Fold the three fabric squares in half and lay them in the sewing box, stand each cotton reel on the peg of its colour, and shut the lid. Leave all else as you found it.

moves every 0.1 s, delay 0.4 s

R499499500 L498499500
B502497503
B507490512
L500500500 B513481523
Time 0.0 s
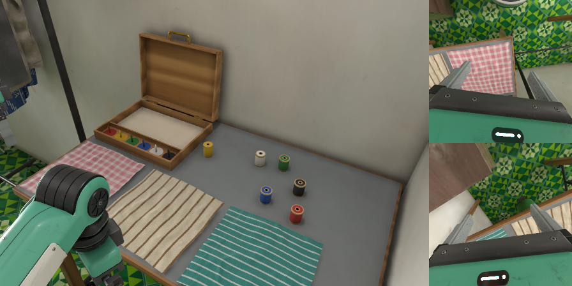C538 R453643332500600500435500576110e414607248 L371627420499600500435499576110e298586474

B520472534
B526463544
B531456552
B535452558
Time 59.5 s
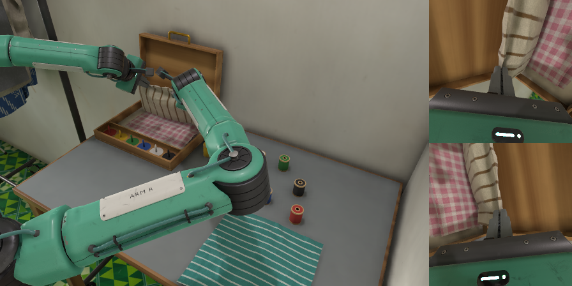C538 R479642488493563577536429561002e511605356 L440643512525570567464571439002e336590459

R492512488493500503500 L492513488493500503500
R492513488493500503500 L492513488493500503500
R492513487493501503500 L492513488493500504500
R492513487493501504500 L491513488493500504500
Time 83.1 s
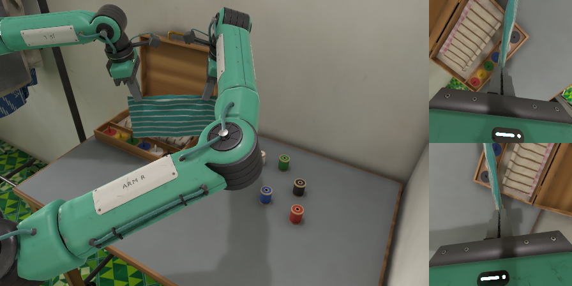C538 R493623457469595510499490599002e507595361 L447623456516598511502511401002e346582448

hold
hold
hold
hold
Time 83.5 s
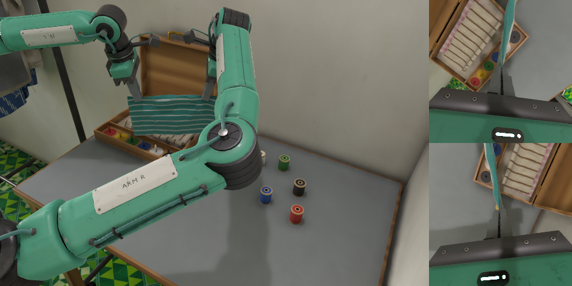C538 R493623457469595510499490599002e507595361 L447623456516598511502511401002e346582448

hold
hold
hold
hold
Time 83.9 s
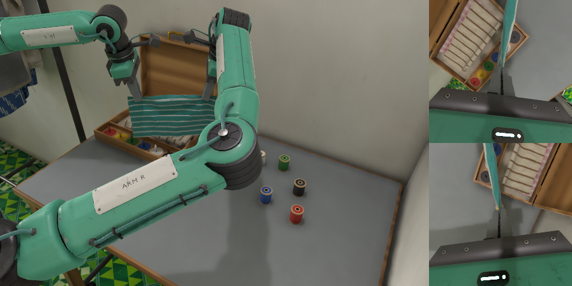C538 R493623457469595510499490599002e507595361 L447623456516598511502511401002e346582448

hold
hold
hold
hold
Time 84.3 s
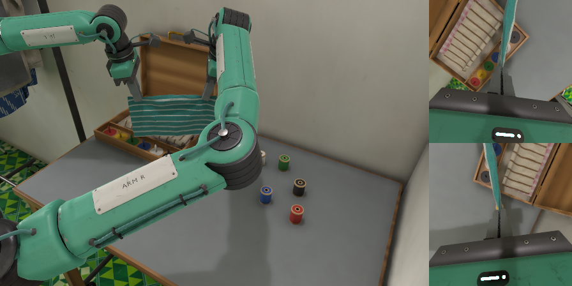C538 R493623457469595510499490599002e507595361 L447623456516598511502511401002e346582448

hold
R498499500501501500500 L497499501501501500500
R496499501502502500500 L496499503502501500500
R495498502504502500500 L494499506504502501500
R494498504505503500500 L493499509505503501500
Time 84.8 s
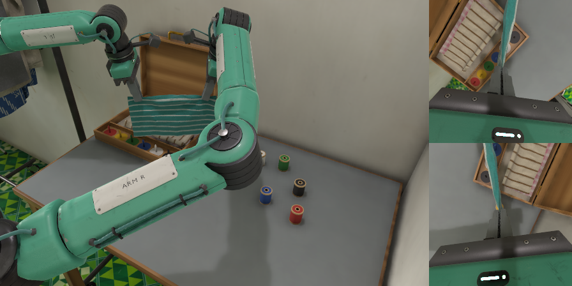C538 R493623457469595510499490599002e507595361 L447623456516598511502511401002e346582448

R493499505505504500500 L493499511506503501500
R493499506506504500500 L492499514506504501500
R492499507507505500500 L492499516507505501500
R491499509508506500500 L491499518508505502500
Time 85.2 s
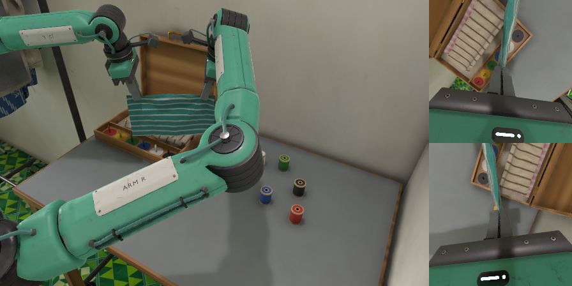C538 R491623458469594515502485599002e507595359 L446623459515598515498516401002e345581448

R490499510509506500500 L491500520509505502500
R490499510510506501500 L492500521510506502500
R490499511510506500500 L492499523510506502500
R490500512510507500500 L492499525510506502500
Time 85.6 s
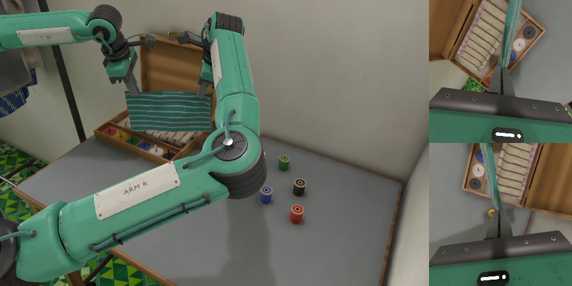C538 R488623462471592527510475596002e509597356 L443623466514596524491526404002e342580449

R490500513510508500500 L493500527511507502500
R490500514511507500500 L494500527511507502500
R490500516511507499500 L494500529511506501500
R490500517511507499500 L494500531512506500500
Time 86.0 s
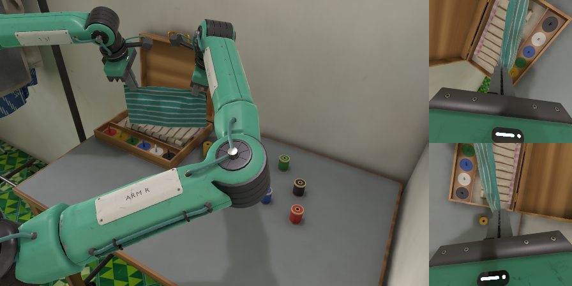C538 R485623467474587542519462590002e510599353 L440624477514592536482539410002e339579450

R490501519511506498500e499499503 L495502532512505499500
R491503520511506498500 L496503532511505499500
R493503520511506498500 L498504532511505499500
R495504519510506498500 L501504530511505499500
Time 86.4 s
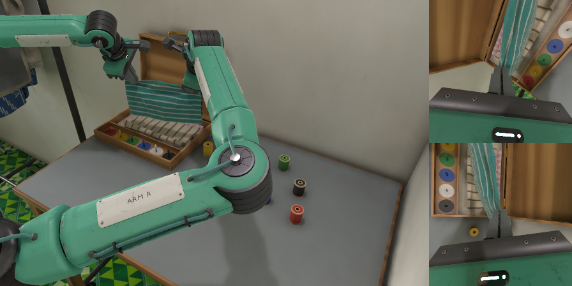C538 R481624474480579558528448581002e511600352 L438624489517585550472552420002e336579452

R498504517509505498500 L503504525510504499500
R500505515508504498500 L504505522509503499500
R503506513507503497500 L505506519507502498500
R504507512506502497500 L506507516506502497500
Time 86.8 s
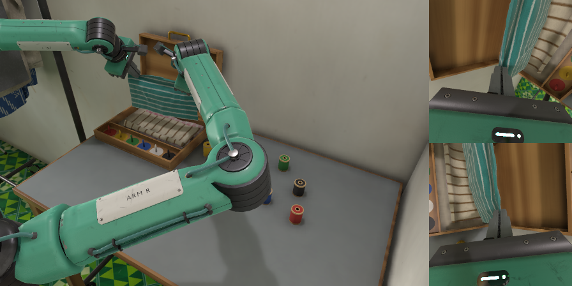C538 R478626483488569571533435569002e510600354 L437626504522576561467565431002e334582454

R504507511505501498500 L505507513505502498500
R503506509505501498500 L504506511504501498500
R502504506 L503505508504500498500
R501503504502501499500 L502504505
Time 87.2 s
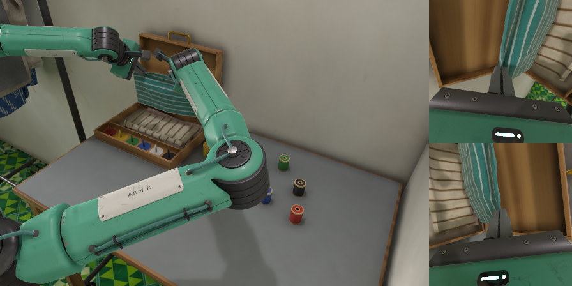C538 R479629489493562578533427560002e510602356 L440630513526568568466573440002e335585456

R501501502 L500501502
R499500500501500500500
hold
hold
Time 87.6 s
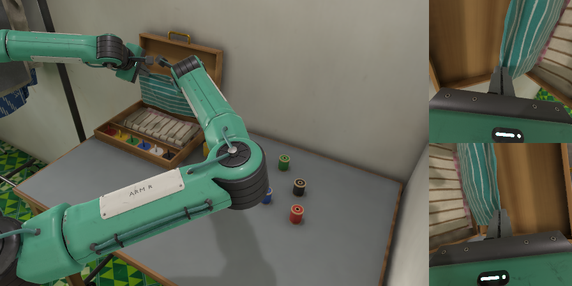C538 R481632492495558581533424556002e510603358 L442632517528564572467576444002e337588456

hold
L499499500
hold
hold
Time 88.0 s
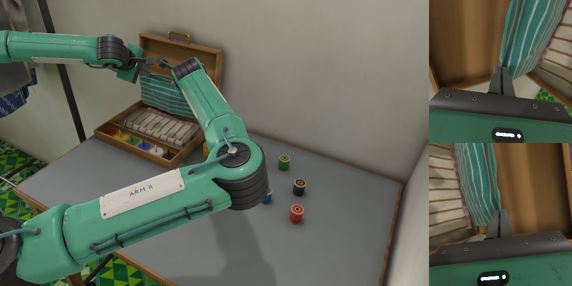C538 R481632493495557582533424555002e510604358 L442632517528564572467576444002e337588456

hold
hold
hold
hold
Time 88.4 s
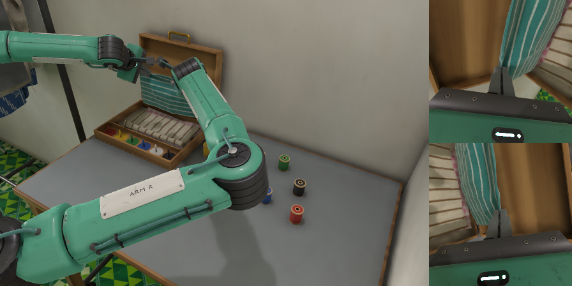C538 R481632493495557582533424555002e510604358 L442633517528564572467576444002e337588456

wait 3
R499501499 L498502499
R499505499e499499502 L498505499
R499507499 L498507498
R498507498 L498507498
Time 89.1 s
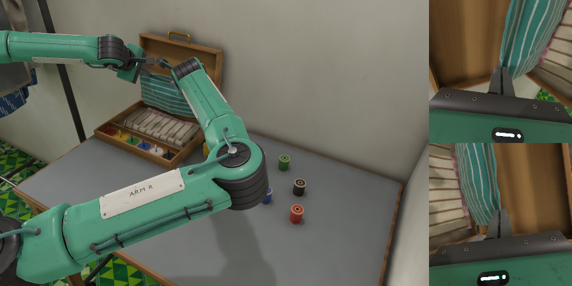C538 R481632493495557582533424555002e510604358 L442632517528564572467576444002e337588456

R498508497 L498507498
R497508497 L497508497
R496507496499500500500 L496509495
R496508494498500501500 L495509494498501501500
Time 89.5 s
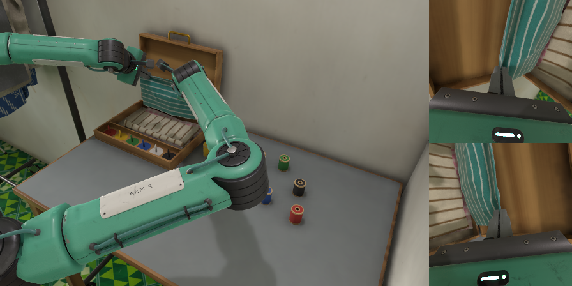C538 R481635492495557582533424555002e510604357 L442635517528564572467576444002e336589457

R496508494497500501500 L496508494497501502500e502502500
R497509496497500502500 L497508496497500502500
R498509498497500502500 L498509498497500502500
R499510499496500502500 L499510499496500502500
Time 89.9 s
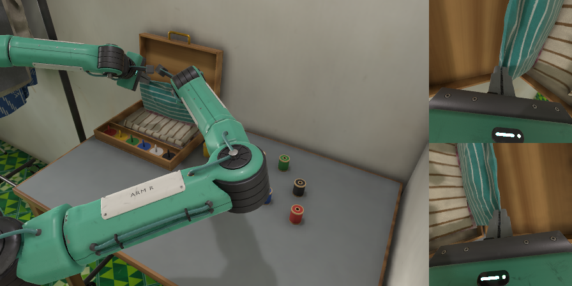C538 R480639491495559581533425557002e511605357 L441640515528565571467576444002e335590457

R497510497495500502500 L497510497495500502500
R495509494496500503500 L495509494496500502500
R494508491496500503500 L494508492496500502500
R494508491495500502500 L494508491495500503500
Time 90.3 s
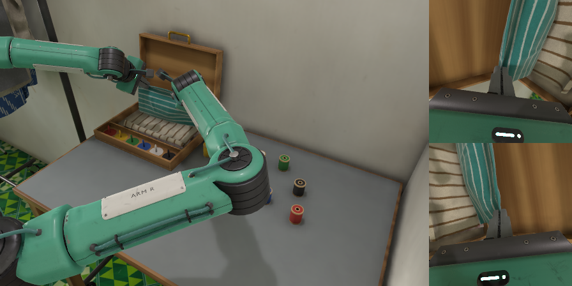C538 R480644490493562578535429560002e511606357 L441644514526570567464571440002e336591458

R495507492495501502500 L494508491495500503500
R494507492495501502500 L495507492495500502500
R495506492495500502500 L495506492495501502500
R495505492495500502500 L494505492495501503500
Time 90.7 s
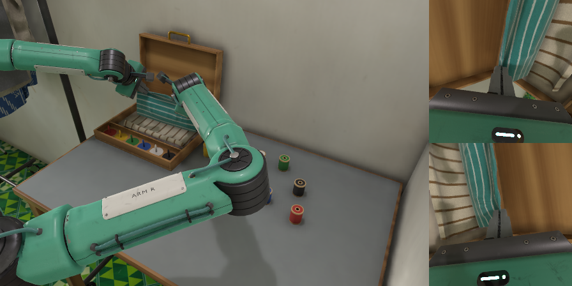C538 R478648487491567573538434565002e511607357 L439648511523575562462566435002e336593458

R494505493495500502500 L494505492495500503500
R494506492495501503500 L495505493495500502500
R494506492495501503500e499497502 L495506493495501502500
R494506492495500502500 L494506492495500502500
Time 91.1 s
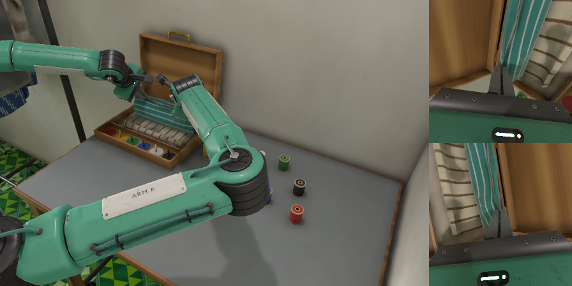C538 R476651484489572568541441569002e511607357 L437652508520580556459559431002e335594459

R494505492495500502500 L494506491495500502500
R495505492495500502500 L494506492495500502500
R495505492495500502500 L494506492495500503500
R494506492495500502500 L494506492495501503500
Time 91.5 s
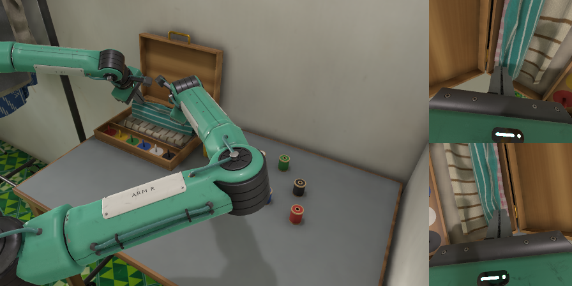C538 R474654481487577563543448573002e511606357 L435655505518585550457552426002e335595460

R494506492495500502500 L494506492495501502500
R494505492495500502500 L494505493496500502500
R494504492496500502500 L495504492496500502500
R495505492496501503500 L495505492496500502500
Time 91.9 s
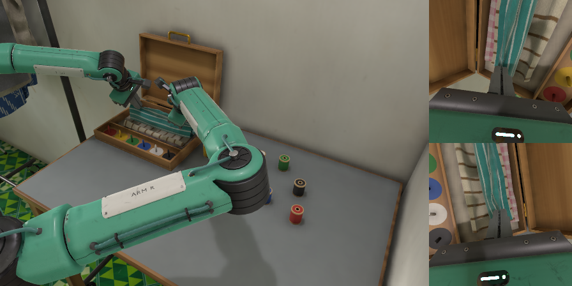C538 R472657478484581557545455577002e511606358 L433658502515589543454545423002e334597460

R495505492496501503500 L494505492496500502500
R495504493496500502500 L495505493496500502500
R495504493496500502500 L495504493496500502500
R495504493497500502500 L495504493497500502500
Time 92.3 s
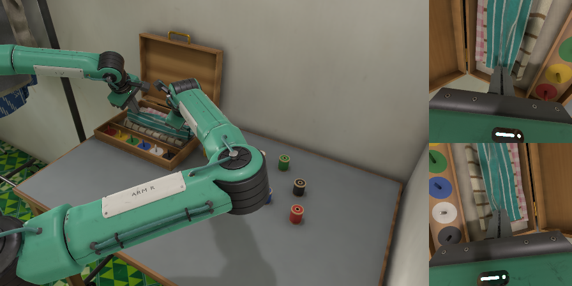C538 R470660474481584551547462580002e511607358 L431660499512592537453539421002e334598461

R496503493497500501500 L495503493497500502500
R496502494497500501500 L496503493497500502500
R495502494497500502500 L496502494497500502500
R496502495 L496502495
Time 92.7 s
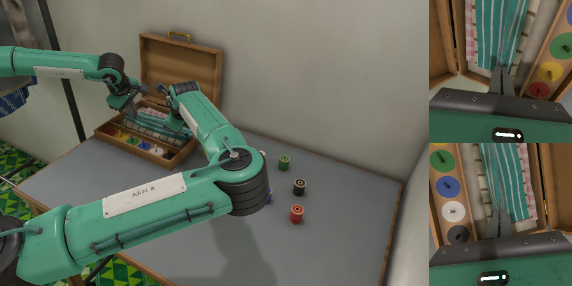C538 R469662472479586547548468581002e511608357 L430663496509594532452533419002e334599461

R498501497499500501500 L497501497499500500500
L498500498499500500500
R498499499 L499499499
hold
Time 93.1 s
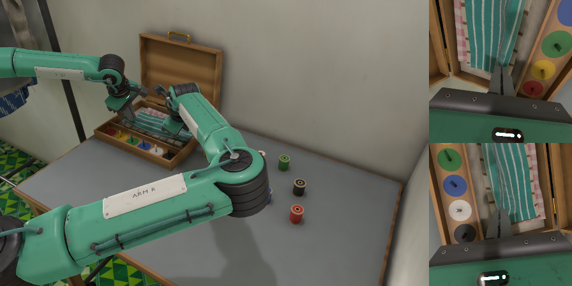C538 R467664469477587543549472582002e511608357 L428664493507596529451528417002e334600462

hold
hold
R498498497 L497498497501500500500
R497498495501500499500 L496498495
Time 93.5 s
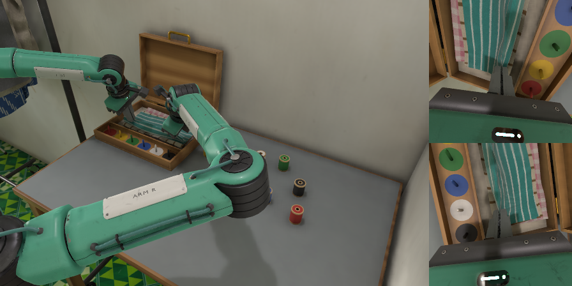C538 R467664469476587543549473583002e511608357 L428665493507596528451527417002e334600462

R496498495 L496498494501500499500
R496498495501500499500 L496499495
L497499497
R498499498
hold
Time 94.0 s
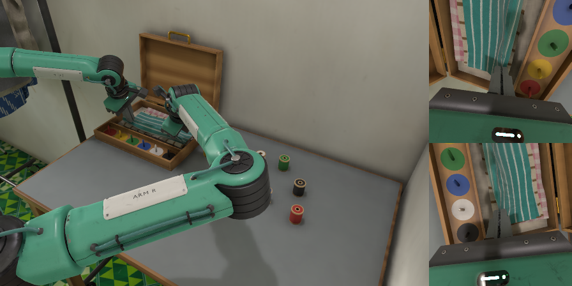C538 R467664468477587544549472582002e512608356 L428664492507596529451528418002e332599462

hold
R499499500500500500514 L498499499501500500514
hold
hold
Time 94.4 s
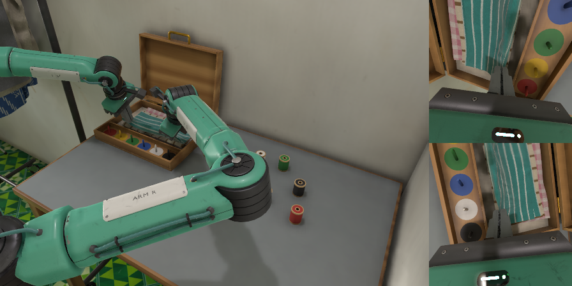C538 R466664467477587544549471582002e512608355 L427664491507595529451529418002e332599462

hold
hold
hold
R498491497500500500503 L498492498499500500503
